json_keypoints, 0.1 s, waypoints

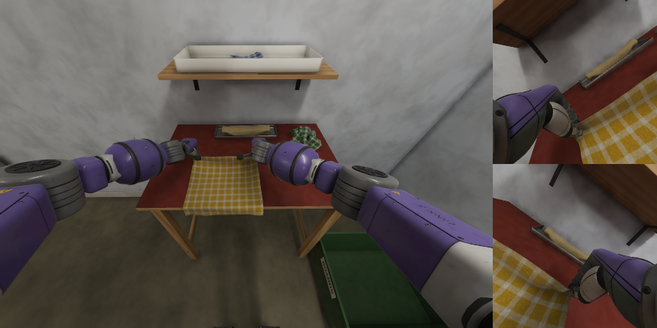R 663 -45 63, 28 -1 -96, 96 -1 28, 0, tips 10 42 123, 19 49 125, 4 50 125, -12 47 122. L 662 231 63, 28 0 -96, -96 1 -28, 0, tips 14 -36 126, 19 -48 125, 5 -49 125, -13 -47 122. Base. Head 0 46. Camera 102 0 582, 70 0 -72, 0 -100 0
{"right": {"points": [629.3, -44.3, 178.7, 653.3, -44.9, 60.7, 672.5, -45.0, 66.3], "thumb": [10.2, 42.3, 122.9], "index": [18.6, 49.3, 125.1], "middle": [3.7, 49.6, 125.3], "ring": [-12.5, 47.1, 121.8]}, "left": {"points": [628.4, 231.3, 178.4, 652.6, 231.2, 60.5, 671.8, 231.0, 66.1], "thumb": [13.6, -35.7, 126.0], "index": [18.9, -47.9, 124.6], "middle": [4.8, -48.7, 125.0], "ring": [-12.6, -46.6, 122.1]}, "base": [0.0, 0.0, 0.000], "head": [-0.001, 0.799]}

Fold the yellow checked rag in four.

{"right": {"points": [635.3, -44.3, 168.0, 668.8, -45.0, 52.4, 687.5, -45.1, 59.5], "thumb": [17.1, 60.5, 115.9], "index": [19.3, 36.2, 119.1], "middle": [4.7, 44.2, 122.5], "ring": [-12.5, 47.6, 121.7]}, "left": {"points": [637.5, 231.6, 168.7, 670.8, 231.5, 52.9, 690.1, 231.3, 60.3], "thumb": [17.6, -65.3, 114.0], "index": [19.4, -36.3, 119.5], "middle": [4.9, -43.3, 122.2]}, "base": [0.5, 0.0, 0.000], "head": [-0.001, 0.788]}
